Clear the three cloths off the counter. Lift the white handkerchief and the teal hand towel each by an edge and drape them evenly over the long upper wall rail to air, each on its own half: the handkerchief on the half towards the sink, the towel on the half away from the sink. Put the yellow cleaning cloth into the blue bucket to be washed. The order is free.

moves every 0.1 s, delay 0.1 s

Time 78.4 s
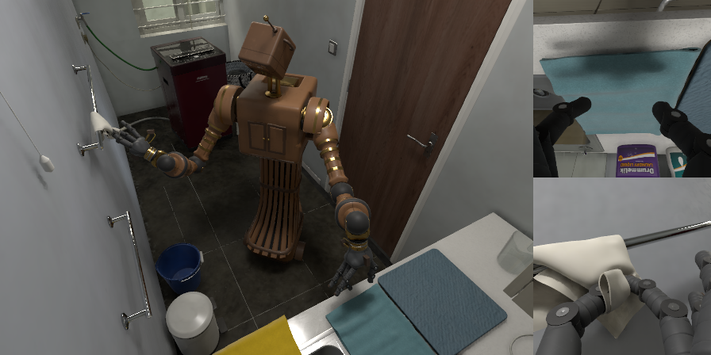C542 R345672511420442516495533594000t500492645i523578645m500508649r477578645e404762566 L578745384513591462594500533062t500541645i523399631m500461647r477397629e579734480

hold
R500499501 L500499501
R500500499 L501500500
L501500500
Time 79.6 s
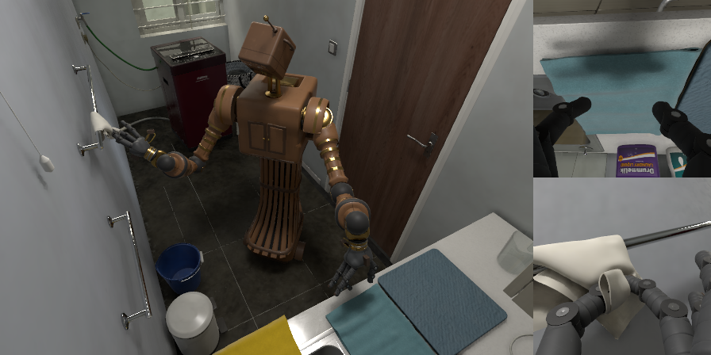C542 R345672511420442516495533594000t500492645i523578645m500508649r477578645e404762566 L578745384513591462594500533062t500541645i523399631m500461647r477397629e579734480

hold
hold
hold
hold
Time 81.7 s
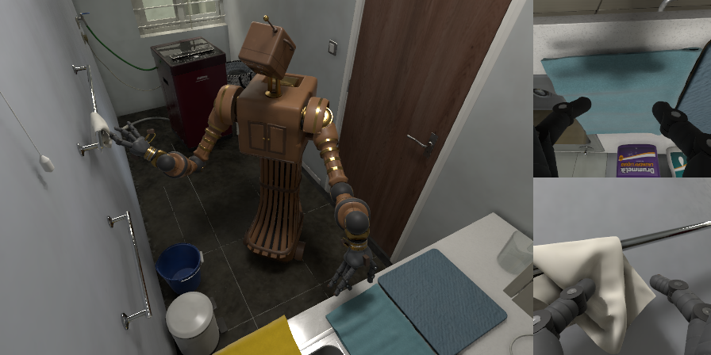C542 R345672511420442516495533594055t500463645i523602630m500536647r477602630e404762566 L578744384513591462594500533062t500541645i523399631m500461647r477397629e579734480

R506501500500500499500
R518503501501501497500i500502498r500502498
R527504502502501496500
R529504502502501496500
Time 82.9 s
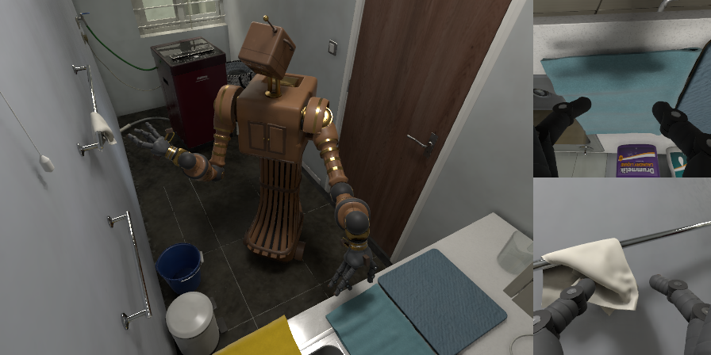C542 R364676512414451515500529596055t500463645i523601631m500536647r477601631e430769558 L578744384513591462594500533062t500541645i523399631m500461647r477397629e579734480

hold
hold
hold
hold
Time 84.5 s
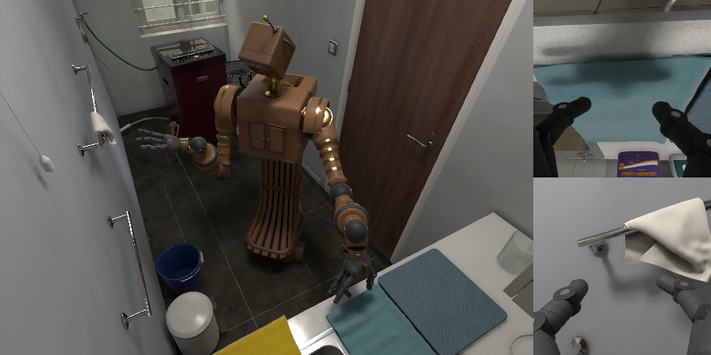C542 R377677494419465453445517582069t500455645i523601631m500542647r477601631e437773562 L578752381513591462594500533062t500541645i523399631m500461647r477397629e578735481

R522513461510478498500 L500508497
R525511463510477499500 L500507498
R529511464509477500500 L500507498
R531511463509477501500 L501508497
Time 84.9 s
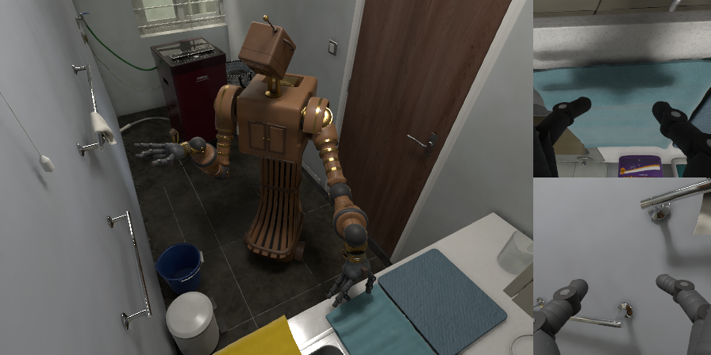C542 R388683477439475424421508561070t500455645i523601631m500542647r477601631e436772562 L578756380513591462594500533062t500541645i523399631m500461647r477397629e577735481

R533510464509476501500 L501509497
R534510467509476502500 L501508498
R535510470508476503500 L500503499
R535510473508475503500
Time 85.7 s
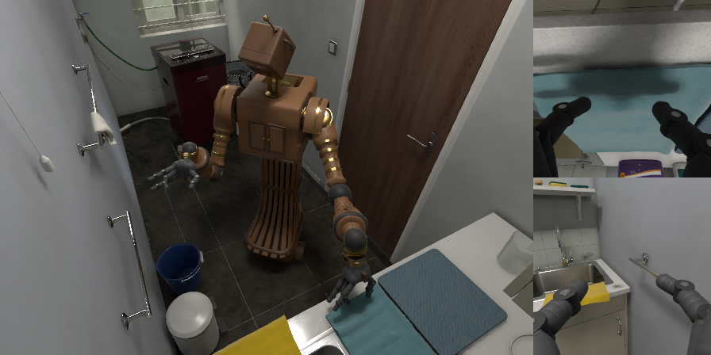C542 R421692450508494400400494493070t500455645i523601631m500542647r477601631e429768555 L578760378513591462594500533062t500541645i523399631m500461647r477397629e577736481

R527510486507474503500
R524510489507474502500
R519508492506474501500
R514506495505474501500
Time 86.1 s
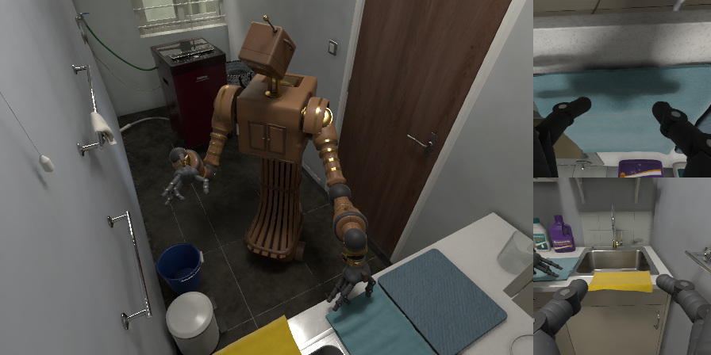C542 R434697444545504411411493454070t500455645i523601631m500542647r477601631e422762549 L578759378513591462594500533062t500541645i523399631m500461647r477397629e577736481

R507503498505473500500
R501500502504473498500
R492495506502474496500
R486490509500476495500
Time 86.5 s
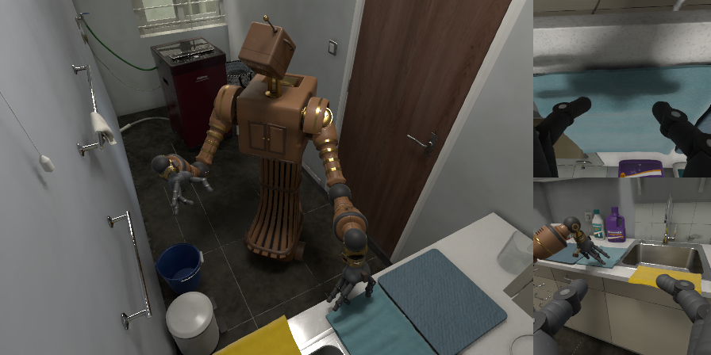C542 R437697445577507437437497423070t500455645i523601631m500542647r477601631e413753542 L578760378513591462594500533062t500541645i523399631m500461647r477397629e577736481

R484489510499481495500
R486490508499486495500
R492494505499493497500
R498498502500498499500
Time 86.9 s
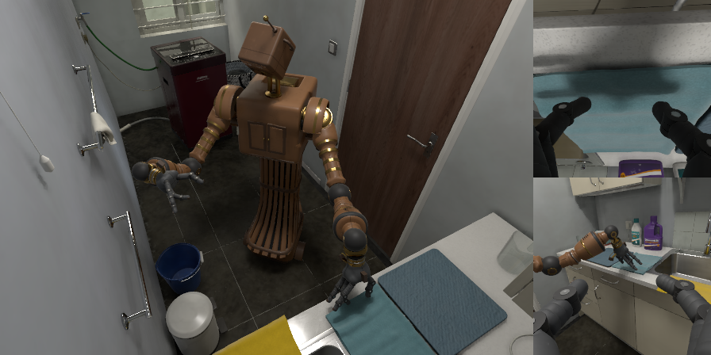C542 R431693449591500459459500409070t500455645i523601631m500542647r477601631e406743538 L578760378513591462594500533062t500541645i523399631m500461647r477397629e577736481

hold
L500499501
hold
R500500500 L500499500
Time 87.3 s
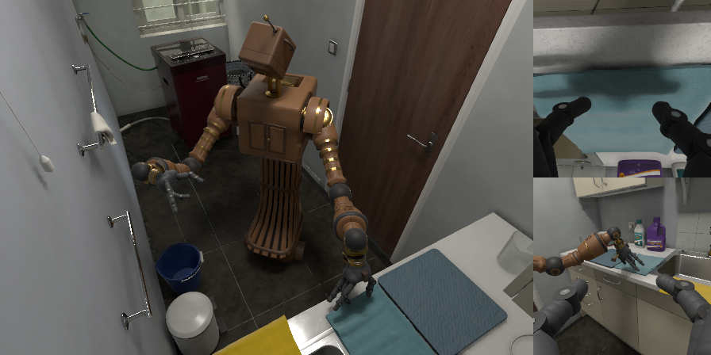C542 R432693449592500460460500408070t500455645i523601631m500542647r477601631e406742537 L579759379513591462594500533062t500541645i523399631m500461647r477397629e577736481

R498500498 L498500499
R498500498
hold
hold
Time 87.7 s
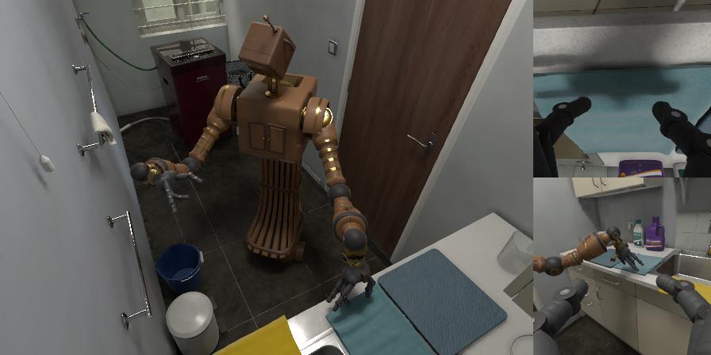C542 R431693449591500459459500409070t500455645i523601631m500542647r477601631e405742537 L578760378513591462594500533062t500541645i523399631m500461647r477397629e577736481

hold
L502508500
L503515499
L502515499
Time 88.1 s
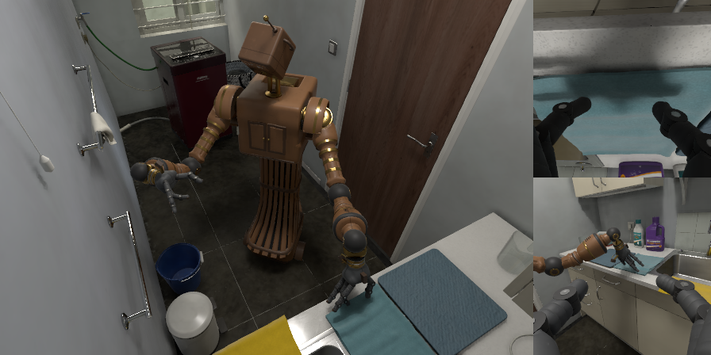C542 R431693449591500459459500409070t500455645i523601631m500542647r477601631e405742537 L578762378513591462594500533062t500541645i523399631m500461647r477397629e577736481

L500511500
L499506501
hold
hold
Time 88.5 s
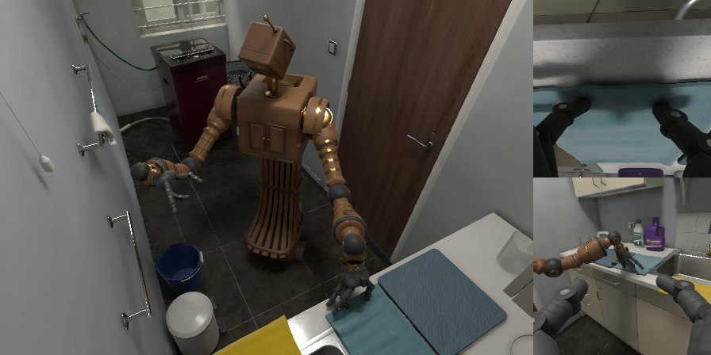C542 R431693449591500459459500409070t500455645i523601631m500542647r477601631e405742537 L579766378513591462594500533062t500541645i523399631m500461647r477397629e577737482

hold
R500500500 Lt500496500i500498498m500504500
Lt500495500m500505500
hold
Lt500495500m500505500
Lt500495500m500505500
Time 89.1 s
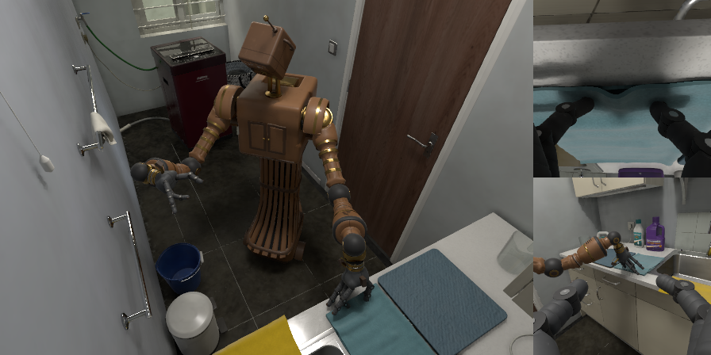C542 R431693449591500459459500409070t500455645i523601631m500542647r477601631e405742537 L578766378513591462594500533055t500537645i523400632m500464647r477397629e577738482

Lt500495500m500505500
Lt500495500m500505500
Lt500494500m500505500
Lt500494500m500505500
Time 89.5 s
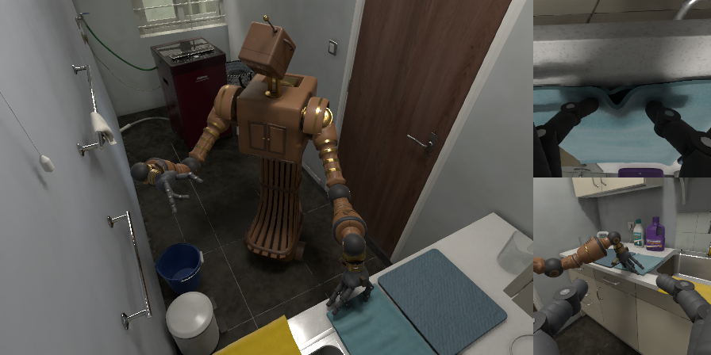C542 R431693449591500459459500409070t500455645i523601631m500542647r477601631e405742537 L579766378513591462594500533046t500533645i523400632m500469647r477397629e577738482

Lt500494500m500505500
Lt500494500m500505500
Lt500494500m500505500
Lt500494500m500505500
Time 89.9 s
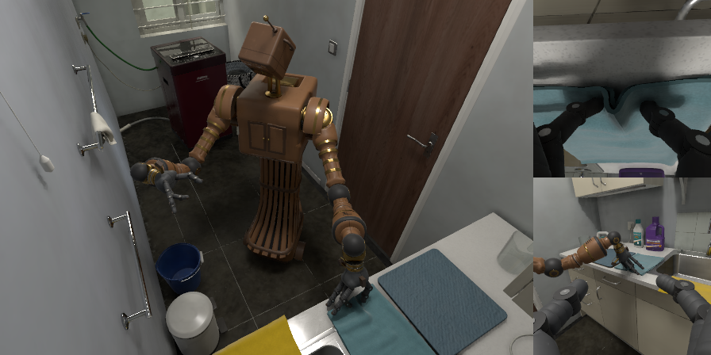C542 R431693449591500459459500409070t500455645i523601631m500542647r477601631e405742537 L578766378513591462594500533035t500527645i523400632m500474647r477397629e577738482

R501500499 Lt500494500m500505500
Lt500494500m500505500
Lt500494500m500506500
Lt500494500m500506500
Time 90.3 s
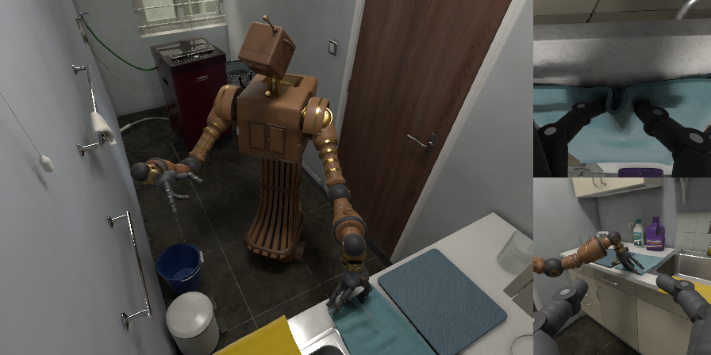C542 R431693449591500459459500409070t500455645i523601631m500542647r477601631e406742537 L579766378513591462594500533024t500521646i523400632m500480647r477397629e577737482

Lt500493500m500506500
R499499501 L499500500t500493499m500506499
Lt500493499m500506499
Lt500493499m500506499
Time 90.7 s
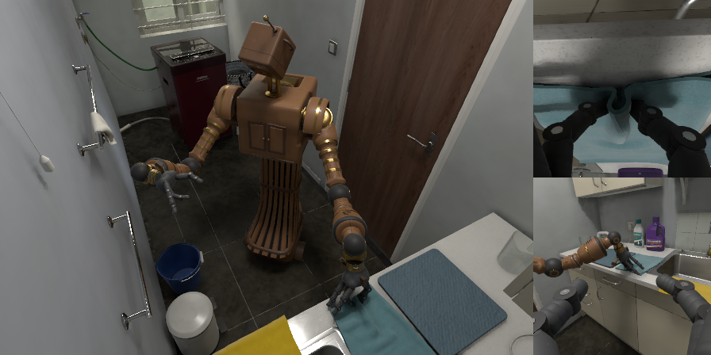C542 R431693449591500459459500409070t500455645i523601631m500542647r477601631e405742537 L579766378513591462594500533012t500515646i523400632m500485647r477397629e577737482

hold
R500500500 Lt500498499m500503499
Lt500489495i500499499m500515493r500503503
Lt500481491i500502501m500527487r500506505
Lt500476487i500505504m500534480r500506505
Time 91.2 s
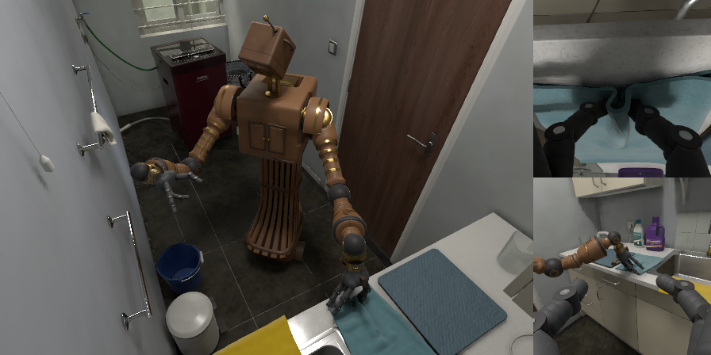C542 R431693449591500459459500409070t500455645i523601631m500542647r477601631e405742537 L578766378513591462594500533008t500512646i523400632m500486647r477397629e577738482

Li500506504m500533482r500506505
Li500504503r500506505
Li500503502m500532482r500506505
Lr500507505
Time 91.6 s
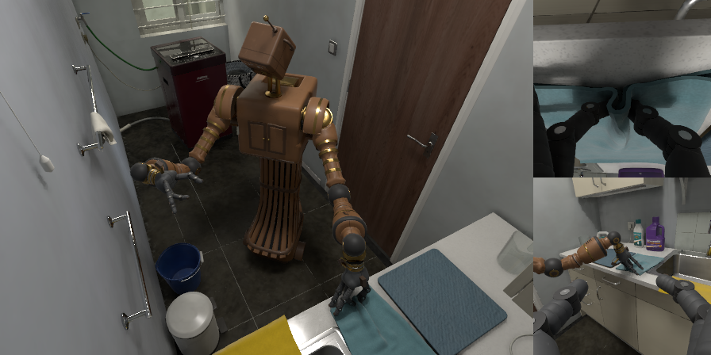C542 R431693449591500459459500409070t500455645i523601631m500542647r477601631e405742537 L578766378513591462594500533005t500511645i523410639m500488646r477404635e577738482

hold
L500499501i500499499
L501499501r500502501
R500500500 Lr500503502
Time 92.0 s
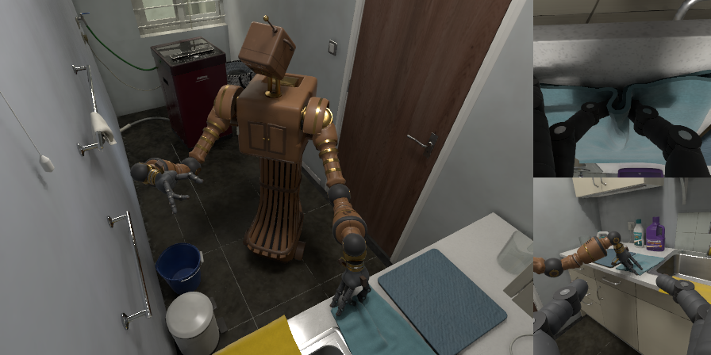C542 R431693449591500460460500409070t500455645i523601631m500542647r477601631e406742537 L579766378513591462594500533005t500511645i523414642m500488646r477411640e577738482

R499500500 L499500499
Lr500503502
L499500500r500501500
L500500500r500499499
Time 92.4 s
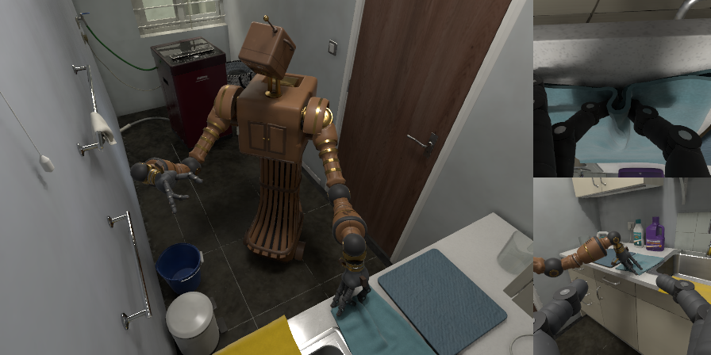C542 R431693449591500459459500409070t500455645i523601631m500542647r477601631e405742537 L579766378513591462594500533005t500511645i523416643m500488646r477414642e577737482

L500496500r500500499
R501500500 L501490500r500503501
L502482498r500504502
L502473497500501500500r500506503
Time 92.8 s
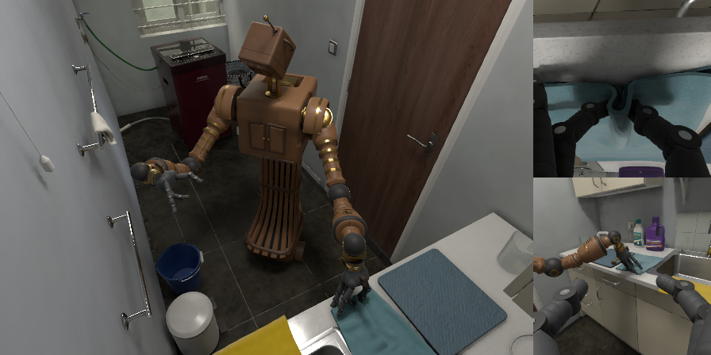C542 R431693449591500459459500409070t500455645i523601631m500542647r477601631e405742537 L578764378513591462594500533005t500511645i523416643m500488646r477415642e577737482

L502461497r500505503
L502451498500500500500r500504502
L499446499499496502500
L493446501497492505500
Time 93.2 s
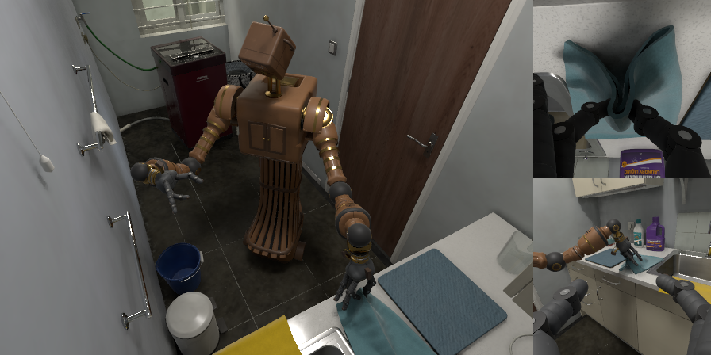C542 R431693449591500459459500409070t500455645i523601631m500542647r477601631e405742537 L579748376513591461595500532005t500511645i523416643m500488646r477421645e576729477

L488447503494489508500r500501500
L485447503491485510500
L484448504490482512500
L482450506489481514500
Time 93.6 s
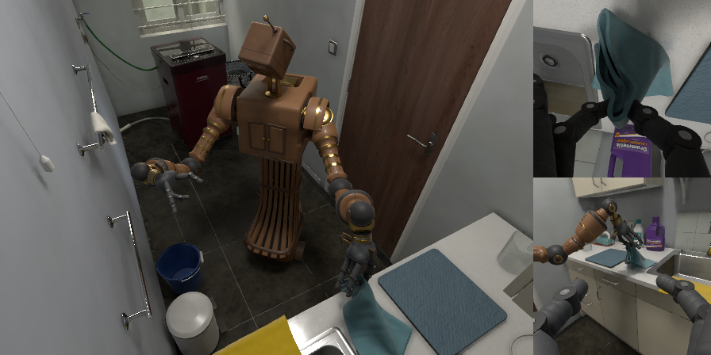C542 R431693449591500459459500409070t500455645i523601631m500542647r477601631e405742537 L574724377510589455587514547005t500511645i523416643m500488646r477423645e574721474

L480452508488480516500
L480456509489480517500
L479461509489481518500
L476466509490482519500
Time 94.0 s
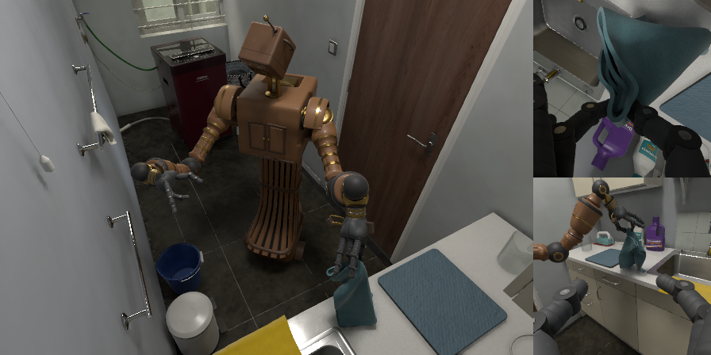C542 R431693449591500459459500409070t500455645i523601631m500542647r477601631e405742537 L566703380505582442563542565005t500510645i523416643m500488646r477423645e571717472

L471472510492484521500
L465477511493487523500
L459482513495490524500
L454486514497493524500
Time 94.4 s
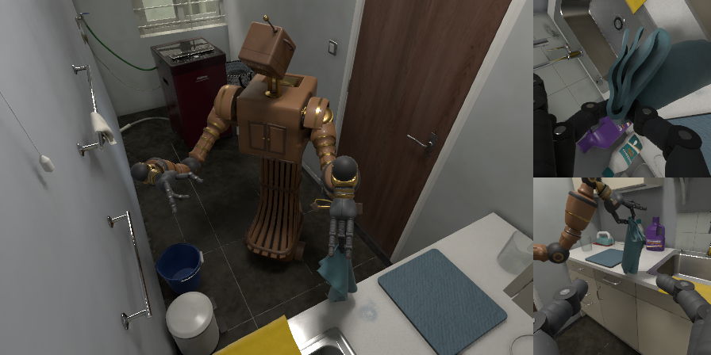C542 R431693449591500459459500409070t500455645i523601631m500542647r477601631e405742537 L552690384495573432528566569005t500510645i523416643m500488646r477423645e565717472

L451490515499495523500
L450494517501498522500
L451496519502500522500
L452497520503501521500
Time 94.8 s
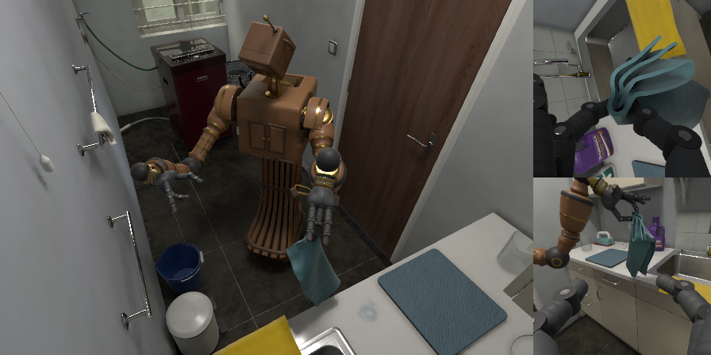C542 R431693449591500459459500409070t500455645i523601631m500542647r477601631e405742537 L530685390476567429498572569005t500510644i523416643m500488646r477423645e557720473

L452498521505502520500
L453500522507503519500t500479489
L454500524507504519500
L454500525508505518500
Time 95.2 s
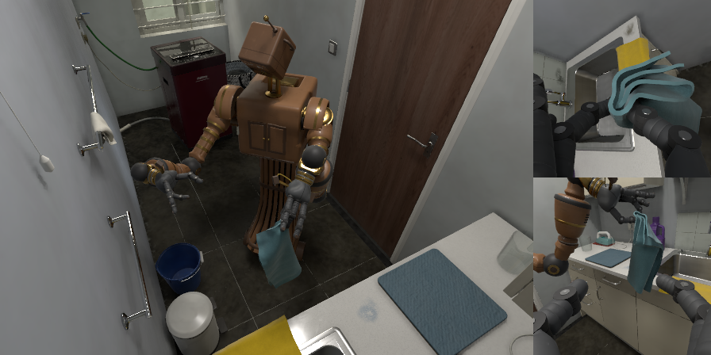C542 R431693449591500459459500409070t500455645i523601631m500542647r477601631e405742537 L508685400454561435478563574005t500510644i523416643m500488646r477423645e548725476

R500499500 L455501527509506518500
L456501529510506518500
L458501531512506517500
L459500532513507517500
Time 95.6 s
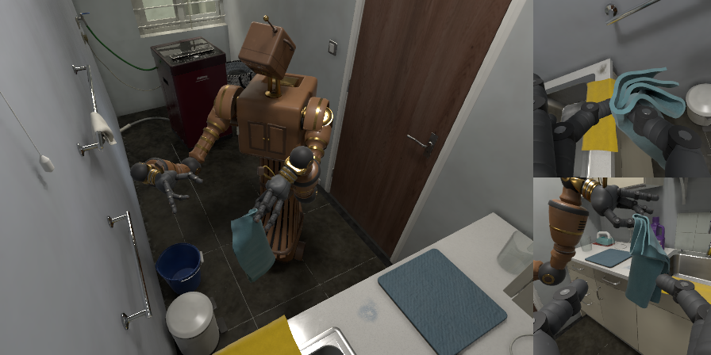C542 R431693448591500459459500409070t500455645i523601631m500542647r477601631e405742537 L487685412434553447469545584005t500510644i523416643m500488646r477423645e539730480

L460500534513508517500
L462500536514508517500
R501500500 L468500532514507515500
L475499526512506512500
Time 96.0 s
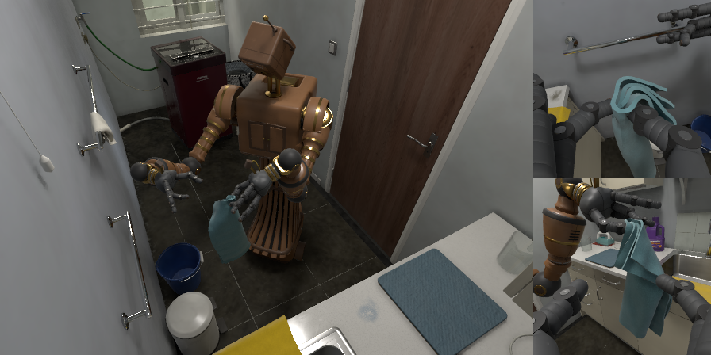C542 R431693449591500459459500409070t500455645i523601631m500542647r477601631e405742537 L469685428416543466471519594005t500510645i523416643m500488646r477423645e530736487

L482499519509505509500
L489499513506504505500
R501499500 L495499507504502503500
R501499500 L498499503
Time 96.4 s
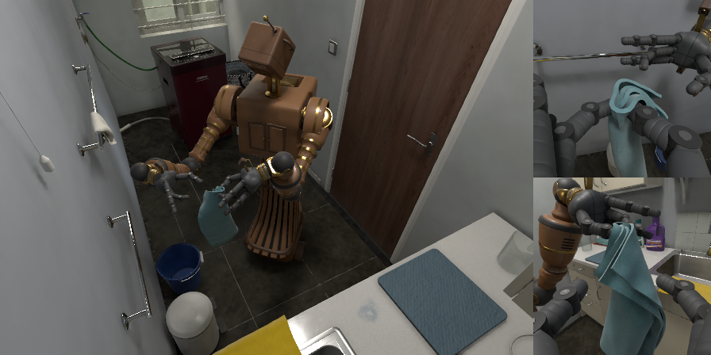C542 R431693449591500459459500409070t500455645i523601631m500542647r477601631e405742537 L460685437409535478477502597005t500510645i523416643m500488646r477423645e525739491

R500499501 L499499501
R499500501
hold
hold
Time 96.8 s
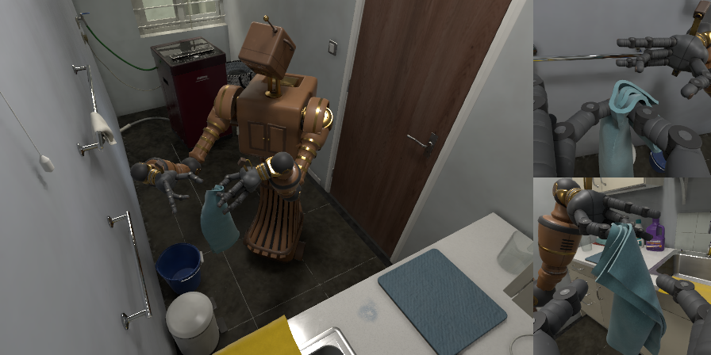C542 R431693449591500459459500409070t500455645i523601631m500542647r477601631e405742537 L459685437408534479477500597005t500510645i523416643m500488646r477423645e525739491

hold
L501499501
hold
hold
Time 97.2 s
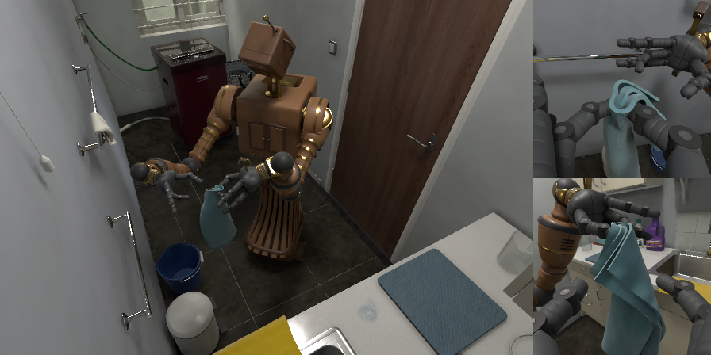C542 R431693449591500459459500409070t500455645i523601631m500542647r477601631e405742537 L459685437408534479477500597005t500510645i523416643m500488646r477423645e525739491

hold
hold
hold
hold
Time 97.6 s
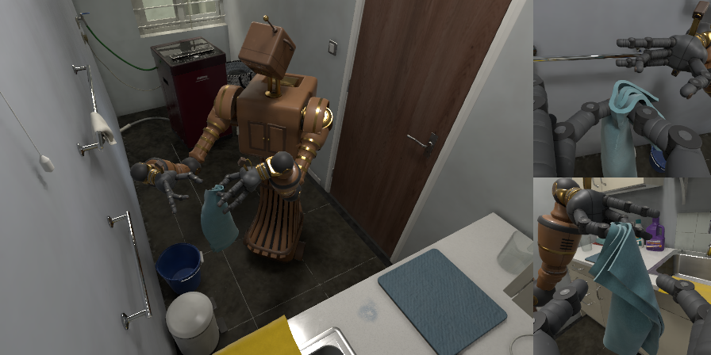C542 R431693449591500459459500409070t500455645i523601631m500542647r477601631e405742537 L459685437408534479477500597005t500510645i523416643m500488646r477423645e525739491

hold
hold
hold
hold
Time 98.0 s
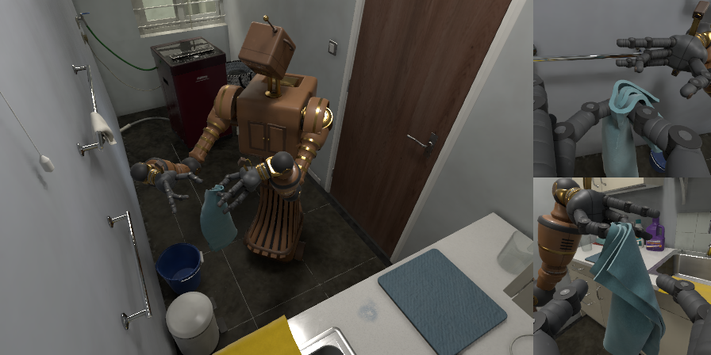C542 R431693449591500459459500409070t500455645i523601631m500542647r477601631e405742537 L459685437408534479477500597005t500510645i523416643m500488646r477423645e525739491

hold
hold
L501499501
L499499500
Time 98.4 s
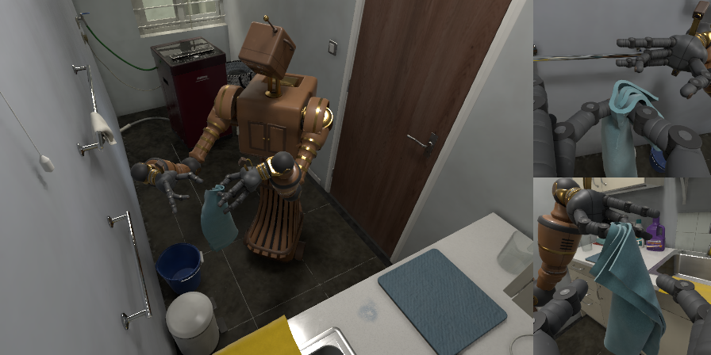C542 R431693449591500460460500409070t500455645i523601631m500542647r477601631e405742537 L460685438409534478477500597005t500510645i523416643m500488646r477423645e525739492

hold
hold
R501499501
hold
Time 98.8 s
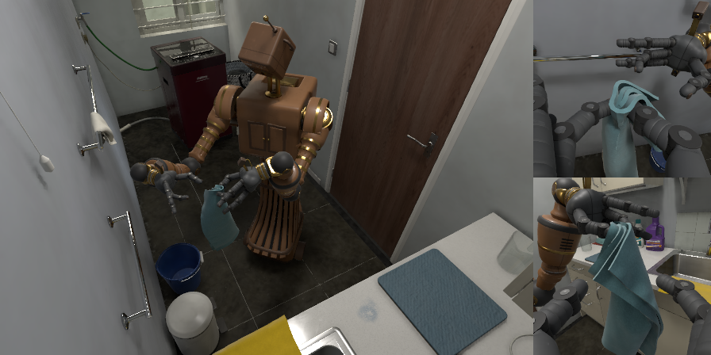C542 R430693449591500459459500409070t500455645i523601631m500542647r477601631e405742537 L459685437408534479477500597005t500510645i523416643m500488646r477423645e525739491

R502499501 L502500500
L501500500
hold
hold
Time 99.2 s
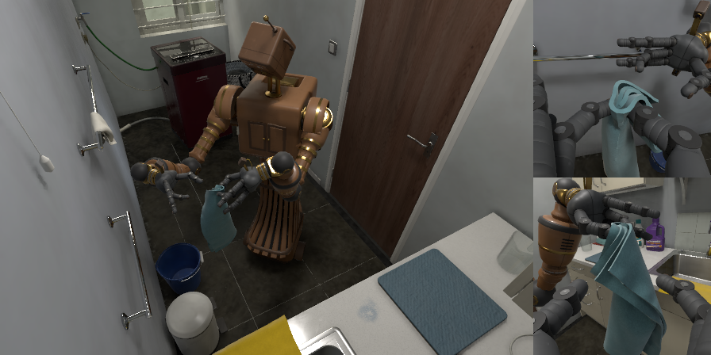C542 R431693449591500459459500409070t500455645i523601631m500542647r477601631e405742537 L459685437408534479477500597005t500510645i523416643m500488646r477423645e525739491

hold
R500500500
hold
R500499500
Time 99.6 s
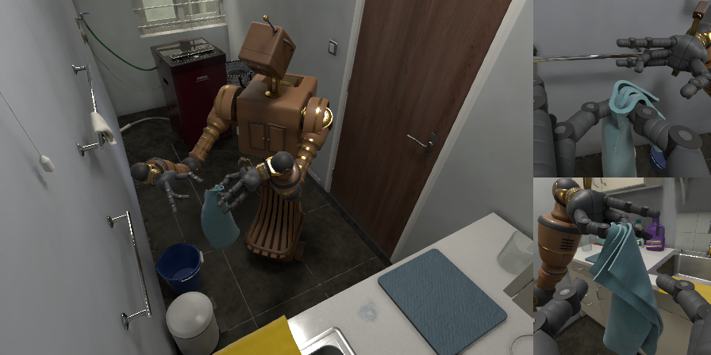C542 R431693449591500459459500409070t500455645i523601631m500542647r477601631e405742537 L459684437408534479477500597005t500510645i523416643m500488646r477423645e525739491

hold
R508499498t500495500m500506500
R526500492
R542500487
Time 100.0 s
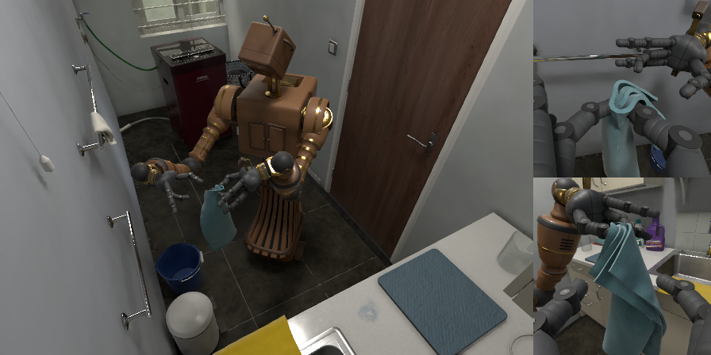C542 R432693448591500459459500409071t500455645i523601631m500543647r477601631e406742537 L459685437409534479477500597005t500510645i523416643m500488646r477423645e525739491

R547500485m500502500
R542500486
R532500488
R520499492
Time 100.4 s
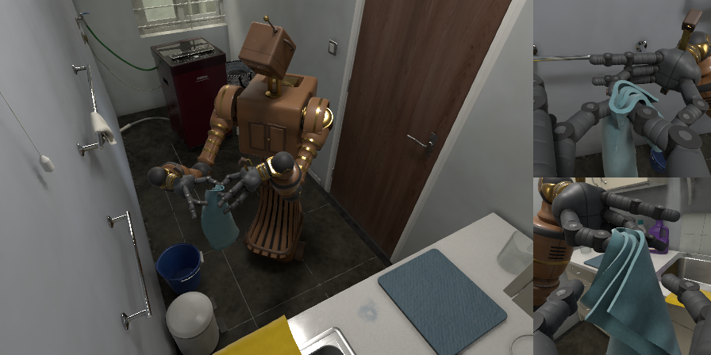C542 R451693442591500460460500409079t500451645i523601631m500548647r477601631e421745530 L460685437408534479477500597005t500510645i523416643m500488646r477423645e525739491

R509499496
hold
hold
hold
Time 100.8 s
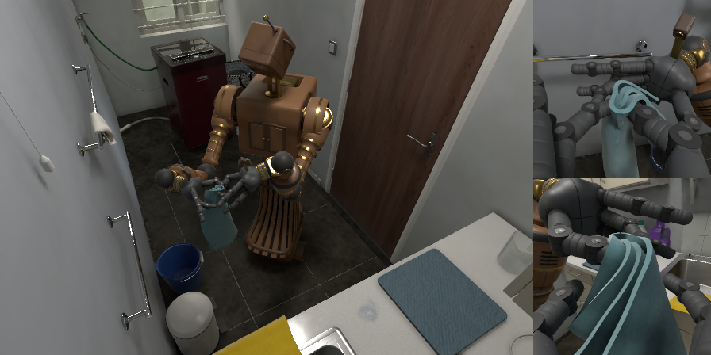C542 R457693439591500459459500409080t500451645i523601631m500548647r477601631e426744528 L459685437408534479477500597005t500510645i523416643m500488646r477423645e525739491

hold
hold
R501499502
hold
